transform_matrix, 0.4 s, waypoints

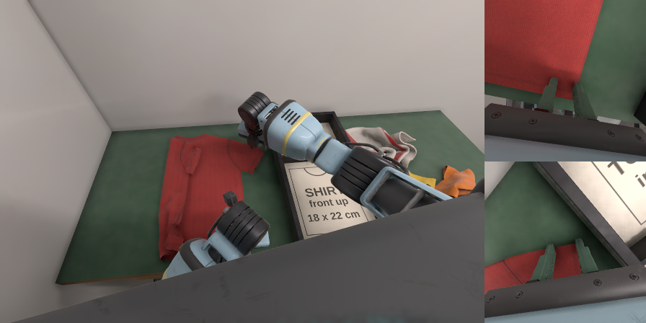R 617 -209 816, 19 -16 -97, -64 -77 0, 34. L 308 -64 815, 17 -2 -98, -16 -99 -1, 27. Base. Head -15 52. Camera 129 -19 1399, 59 -16 -79, -26 -97 0
right matrix: 0.745 -0.639 0.192 0.617 -0.618 -0.769 -0.164 -0.209 0.253 0.003 -0.968 0.816; gripper: 0.034
left matrix: 0.972 -0.157 0.173 0.308 -0.155 -0.988 -0.020 -0.064 0.174 -0.007 -0.985 0.815; gripper: 0.027
base: 0.000 0.000 0.000
head: -0.263 0.909

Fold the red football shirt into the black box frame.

right matrix: 0.746 -0.639 0.190 0.618 -0.618 -0.769 -0.161 -0.208 0.249 0.003 -0.969 0.813; gripper: 0.029
left matrix: 0.972 -0.157 0.173 0.308 -0.156 -0.988 -0.020 -0.063 0.174 -0.007 -0.985 0.813; gripper: 0.023
